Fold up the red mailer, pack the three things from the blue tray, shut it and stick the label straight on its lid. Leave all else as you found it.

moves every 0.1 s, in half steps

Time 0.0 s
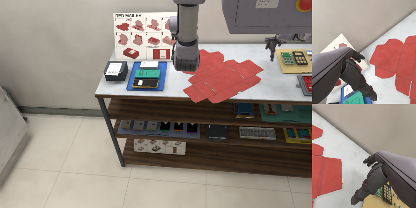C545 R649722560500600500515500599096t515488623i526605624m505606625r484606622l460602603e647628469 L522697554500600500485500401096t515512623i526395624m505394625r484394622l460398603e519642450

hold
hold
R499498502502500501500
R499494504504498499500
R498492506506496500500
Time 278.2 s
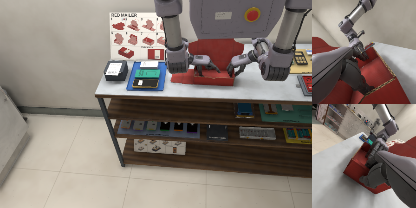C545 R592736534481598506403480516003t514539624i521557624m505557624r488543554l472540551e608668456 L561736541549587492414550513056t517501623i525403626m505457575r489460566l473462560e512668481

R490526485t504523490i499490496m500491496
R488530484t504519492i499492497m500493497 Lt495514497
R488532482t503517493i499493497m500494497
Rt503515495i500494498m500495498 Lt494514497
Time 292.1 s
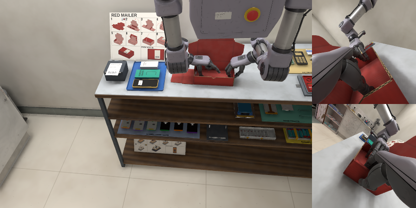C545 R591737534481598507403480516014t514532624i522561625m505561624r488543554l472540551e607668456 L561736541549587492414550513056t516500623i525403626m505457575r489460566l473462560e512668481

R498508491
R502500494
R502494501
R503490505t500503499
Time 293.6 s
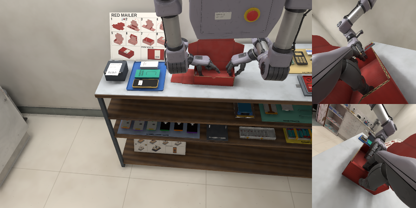C545 R592735534481598504403480517013t514533624i522561625m505561624r488543555l472540551e608668458 L561736540550587492414550513055t515500623i525403626m505457575r489460566l473462560e512668481

Rt501498501m500501501r500499505l500499504
Rr500497507l500499505
Ri500501501m500501501r500498507l500499505 Lt498515497
Rm500501500r500499505l500499504
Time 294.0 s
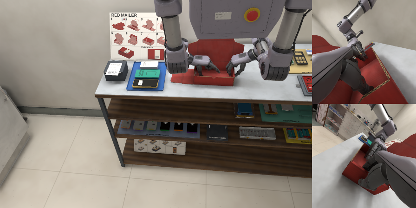C545 R592735534481598504403480517016t515531625i522563625m505562625r489540563l473538557e608668458 L561736540549587492414550513055t515500623i525403626m505457575r489460566l473462560e512668481

Rr500500504l500499503
hold
hold
hold
hold
hold
hold
hold
hold
hold
hold
hold
hold
hold
Lt498516497
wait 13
Rt500501500i500498500 L498510493
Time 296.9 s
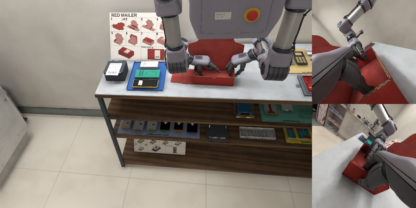C545 R592735534481598504403480517017t515531625i522563626m505563625r489540566l473538559e608668458 L561736541549587492414550513055t516500623i525403626m505457575r489460566l473462560e512668481

R501502498t500505500i500495500m500497500 L498482493
Rt500506500i499494500m500495500 L497452495
R499502498t500506500i499493500 L498428499t500503500
Rt500501500m500495500 L496424501500500500500t501488502i500501500
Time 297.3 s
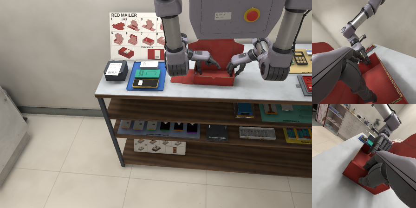C545 R592735534481598504403480517008t514535625i521558627m505559625r489540566l473538559e609668457 L560726540550586492415551514068t514513622i525403626m505457575r489460566l473462560e511668477

Ri500499499m500498500 L478438505500498506500t501479498i499505500
R502502499t502517494i499490496m500494497r500500499l500500499 L456454509502498515500t501481494i499508499
R509502498t504533485i499483493m500488493r500500497l500500497 L431472517504498526500t501486490i499510494
R515500498t506542476i498477489m500482489 L416488521503496534500i499510490
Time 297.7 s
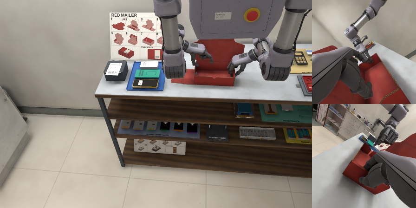C545 R593735534481598504403480517004t514538624i521556626m505557625r489540564l473538557e609668457 L549717543538592495408538513039t515490615i524414622m505456575r489460566l473462560e508668473

R521500497t507539478r500500497l500500497 L409496523503496536500t500495493i499509487
R522502495r500500497l500500498 L406498525505496536500t500495495i500504493
R512504495i498476489l500500498 L413510524506496533500i500504494
R503508495r500500497l500500498 L418526522504496526500t500497500i500502500m500500499r500500499
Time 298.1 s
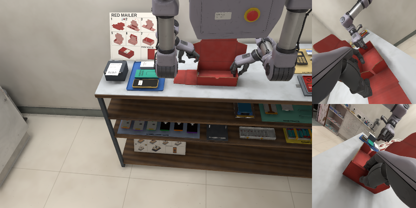C545 R596735533481598504403480517003t514538624i521556626m505557625r489540561l473538555e613668456 L530719548515599498402515511030t516484609i524422611m505456575r489460566l473462560e499668474

L428550520502498515500t500492499i499509498m500500497r500500497l500500498
Rr500501497l500501498 L435572520t500501500i500499500m500500499r500500499l500501500
L442582518t500494498i499506496m500500499r500500499l500500499
L444580514t500504500i500497499m500500502r500500502l500500501
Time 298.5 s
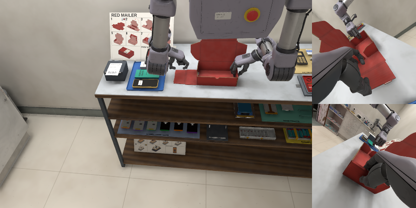C545 R596735533481598504403480517003t514539624i521556626m505557625r488541558l473538552e613668456 L516734552510599499401511510023t516480608i523427609m505456573r489460565l473462559e490667480

Rr500501498l500501499 L466548510
L487518503t500504500m500500501
L500502500
Rr500501499l500501499
hold
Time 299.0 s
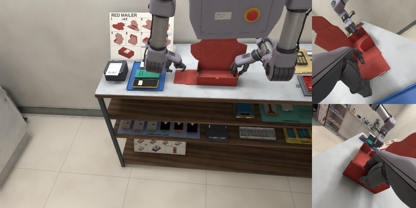C545 R596735533481598504403480517003t514539624i521556626m505557625r488542556l472540551e613668456 L513738553510599499401510510028t516484608i524424610m505456574r489460566l473462560e487667483

hold
hold
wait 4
L500524500
L500546500
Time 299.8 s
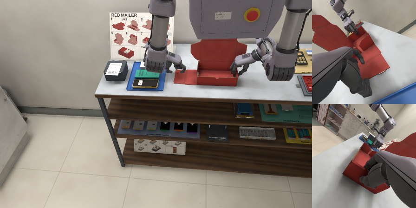C545 R596735533481598504403480517003t514539624i521556626m505557625r488543555l472540551e613668456 L513741553510599499401510510028t516484608i524424610m505456574r489460566l473462560e488667484

L501546498
L501530498
L507514498
L516504496
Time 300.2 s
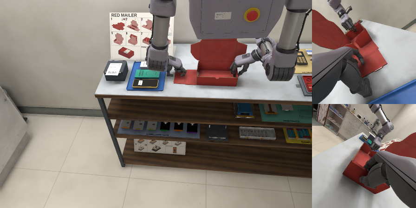C545 R596735533481598504403480517003t514538624i521556626m505557625r488543555l472540551e613668456 L514746553510599499401510510028t516484608i524424610m505456574r489460566l473462560e490667486

L524504494
L525504492
hold
L508502494499500498500
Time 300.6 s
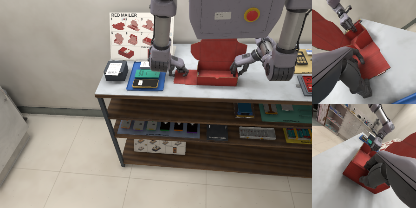C545 R596735533481598504403480517003t514538624i521556626m505557625r488543555l472540551e613668456 L517746552509600500401509510029t515485608i524424610m505456574r489460566l473462560e493668485

L507500496499500496500t500499501
L505496495498500493500t500498501
L505492495498500493500
L505490497498500493500
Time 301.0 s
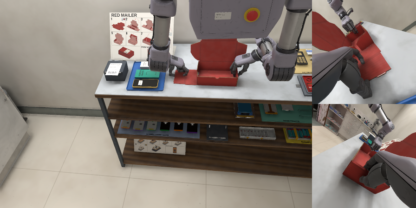C545 R596735533481598504403480517003t514538624i521556626m505557625r488543555l472540551e613668456 L517745552513599499401513510031t515486610i524424610m505456574r489460566l473462560e492668486

Rt509538479i498476488m500481489 L507488498500500492500t501496499
L507486498500500492500t501495498
L509478496499500489500
L512470495498500485500t501494498
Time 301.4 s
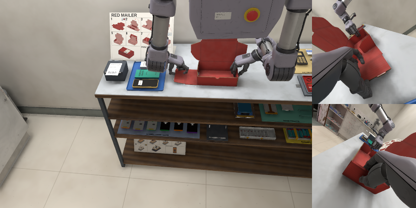C545 R597735533481598504403480517003t514538624i521556626m505556625r488543555l472540551e613668456 L518741552519598498402519510031t515486609i524424610m505456574r489460566l473462560e489667485

R497506497 L516468494498500485500t501494498
L522468494497500487500t501493498
L529468493498500491500t501493498
L527472493498500493500t501493498
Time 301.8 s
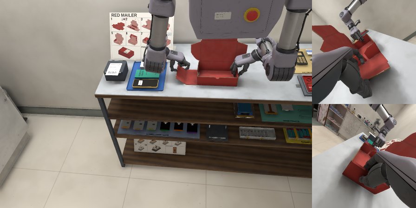C545 R597735533481598504403481517003t514538624i521556626m505556625r488543555l472540551e613668456 L521734551525597498404525510029t515484608i524424610m505456574r489460566l473462560e487667483

L503492497499500498500
L475512502499500502500
L470514502t501499501
Lt500503502
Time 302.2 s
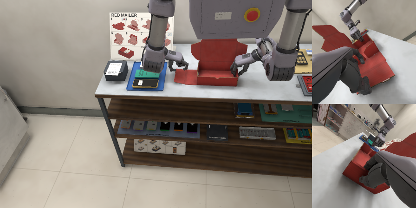C545 R597735533481598504403480517003t514538624i521556626m505556625r488543555l472540551e613668456 L518735552525597497404525510024t516480607i524424610m505456574r489460566l473462560e485667484

Lt500504501
hold
L498500499499500502500
hold
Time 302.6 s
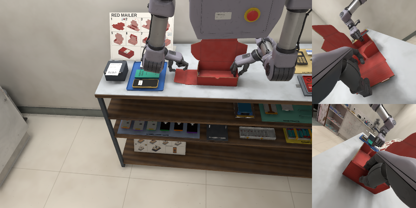C545 R597735533481598504403480517003t514538624i521556626m505556625r488543555l472540551e613668456 L518735552524597497404524510028t516483608i524424610m505456574r489460566l473462560e485666484

hold
hold
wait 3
L489528501501500504500
L481554503502500509500
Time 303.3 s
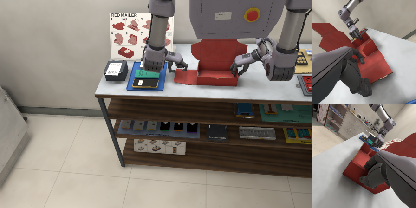C545 R597735533481598504403480517003t514538624i521556626m505556625r488543555l472540551e613668456 L516739552522598498403522510028t516483608i524424610m505456574r489460566l473462560e485667485

L492552500502500509500
L509534496501500504500
L529508493499500496500
L541486492499500487500
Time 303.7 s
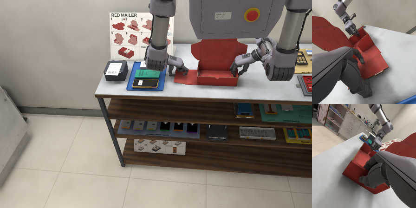C545 R597735533481598504403481517003t514537624i521555626m505556624r488543555l472540551e613668456 L518744552521598498403521510030t516486609i524424610m505456574r489460566l473462560e489667487

L553464489497500479500t500499500
Rt506541477i498479489m500484490 L562450485495500472500
L564442486495498472500t500494499
L550438491497500481500
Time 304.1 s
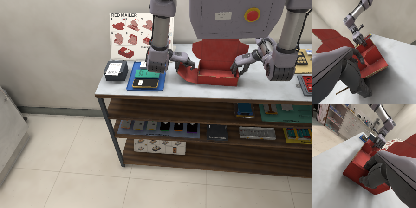C545 R597735533481598504403481517003t514537624i521555625m505555624r488543555l472540551e613668456 L530733550537593496408537509029t516485609i524424610m505456574r489460566l473462560e490667484

Rt507540478i498478489m500483490 L553438489499500487500
L559444489t500497500
L563456488
L556464490499500502500
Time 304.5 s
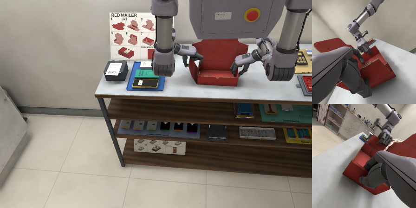C545 R597735533481598504403481517003t514537624i521555625m505555624r488543555l472540551e613668456 L542722547540591496409541510029t515484609i524424610m505456574r489460566l473462560e496668478

L506466500500500506500
L446464510501500511500
L415456515501500513500t500497499
L422452512501500513500
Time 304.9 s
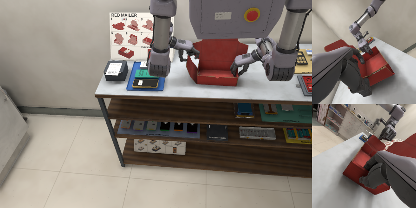C545 R596735533481598504403480517003t514537624i521555625m505555624r488543555l472540551e613668456 L532714549533594497406533510027t515482608i524424610m505456574r489460566l473462560e491668477

L457468507500500508500
L482488504t500501500
Lt500502501
hold
Lt500501500
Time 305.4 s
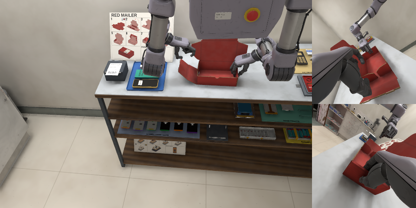C545 R596735533481598504403480517003t514537624i521555625m505555624r488543555l472540551e613668456 L528711550531595497405531510028t515483609i524424610m505456574r489460566l473462560e485667477

Lt500502503i500497505m500500504
Lt500509511i501488513m500495522
Lt500519515i502478514m500472544
Rt508539479i498477489 Lt500525510i502479508m500448543
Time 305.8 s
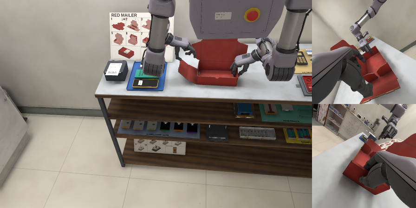C545 R596735533481598504403480517003t514537624i521555625m505555624r488543555l472540551e613668456 L528711550531595497405531510059t515497623i525405624m505442611r489460566l473462560e485667477

Li501485502m500445526
Lm500467506
Lt500504499m500484500
Li500499500
